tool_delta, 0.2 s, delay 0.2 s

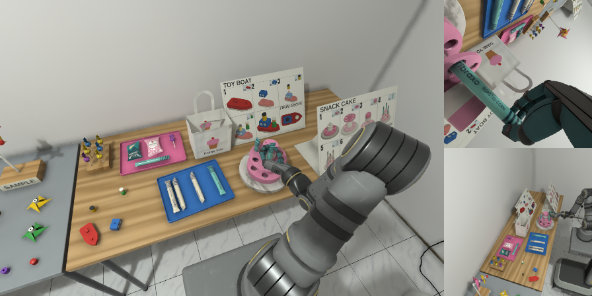R 173 562 494, 12 1 99, -99 0 12, 16, tips 13 25 104, 18 53 106, 3 54 105. Base. Camera 775, 0 75 66, 100 0 0

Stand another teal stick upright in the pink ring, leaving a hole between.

R513500501500500500485t500504499i500497499m500498499 B500500500
